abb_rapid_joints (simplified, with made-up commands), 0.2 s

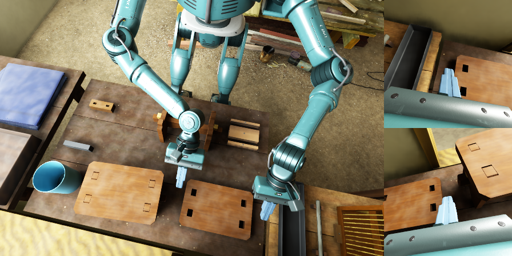R joints 78 3 -95 62 -146 62 77, 668 21 774, 74 -1 -67, 0 -100 2, 0. L joints 68 37 -71 66 -132 52 34, 706 291 770, 66 2 -75, 0 -100 -3, 0. Torso joints 263. Base. Camera 745 57 1397, -40 -6 -92, -20 98 3
T_ROB_R: MoveAbsJ [77.8,2.7,-95.0,62.3,-146.3,62.3,77.0], v10, fine, tool0;
T_ROB_R: g_MoveTo 0.0;
T_ROB_L: MoveAbsJ [67.6,37.1,-70.6,65.9,-131.6,52.2,34.3], v10, fine, tool0;
T_ROB_L: g_MoveTo 0.0;
Set_torso [262.7];
Set_base [0.0,0.0,0.0];

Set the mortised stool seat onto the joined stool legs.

T_ROB_R: MoveAbsJ [75.8,1.0,-95.7,58.3,-148.0,59.5,77.4], v150, fine, tool0;
T_ROB_L: MoveAbsJ [66.1,36.4,-70.9,64.5,-132.5,50.3,34.6], v100, fine, tool0;
Set_base [0.1,0.0,0.0];
